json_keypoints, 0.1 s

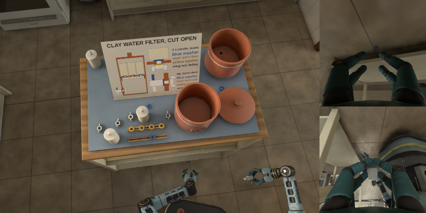R 433 -280 355, -25 65 -72, -94 -33 3, 0, tips 19 -6 130, 19 7 130, -19 18 131, -19 -18 131. L 402 87 132, 50 0 -86, 1 100 0, 27, tips 18 22 131, 19 -22 131, -19 -22 131, -19 22 131. Base. Camera 262 277 1941, 31 6 -95, 19 -98 0
{"right": {"points": [462.7, -357.7, 440.9, 442.2, -276.5, 354.4, 423.4, -283.2, 354.9], "thumb": [18.6, -6.0, 129.8], "index": [18.6, 7.4, 130.3], "middle": [-18.6, 18.3, 131.4], "ring": [-18.6, -18.0, 131.1]}, "left": {"points": [342.1, 87.2, 235.3, 402.7, 110.5, 131.6, 402.2, 63.3, 131.5], "thumb": [18.5, 21.7, 131.0], "index": [18.6, -21.8, 131.0], "middle": [-18.6, -22.1, 131.4], "ring": [-18.6, 22.1, 131.2]}, "base": [0.0, 0.0, 0.000]}

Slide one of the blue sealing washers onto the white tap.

{"right": {"points": [462.9, -357.1, 418.2, 442.5, -275.9, 331.6, 423.6, -282.6, 332.1], "thumb": [18.6, -4.3, 129.0], "index": [18.6, 4.3, 129.1], "middle": [-18.6, 12.2, 129.7], "ring": [-18.6, -12.8, 129.7]}, "left": {"points": [342.3, 87.1, 212.9, 402.8, 110.5, 109.2, 402.3, 63.2, 109.1], "thumb": [18.5, 21.7, 131.7], "index": [18.6, -22.2, 131.5], "middle": [-18.6, -22.3, 131.4], "ring": [-18.6, 22.2, 131.2]}}
